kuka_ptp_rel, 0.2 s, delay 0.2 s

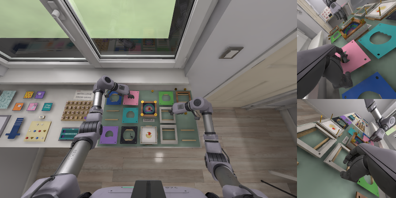R joints 5 20 87 -123 93 91, 392 -205 56, 0 0 -100, 0 100 0, 25, tips 15 27 124, 22 66 125, 5 67 125, -11 40 66, -27 38 60. L joints 33 12 47 -134 88 76, 541 187 45, 1 0 -100, 4 100 0, 17, tips 15 -24 108, 23 -68 110, 5 -44 66, -12 -42 58, -28 -39 53. Torso joints 667. Base. Head 0 69. Camera 216 0 814, 36 0 -93, 0 -100 0

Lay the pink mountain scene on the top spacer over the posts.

R: PTP_REL {A1 0.16, A2 -0.07, A3 -0.13, A4 -0.06, A5 0.02, A6 -0.04}
R: GRIP(24.7)
L: PTP_REL {A1 -7.92, A2 2.00, A3 12.03, A4 3.26, A5 1.99, A6 4.72}
L: GRIP(1.8)
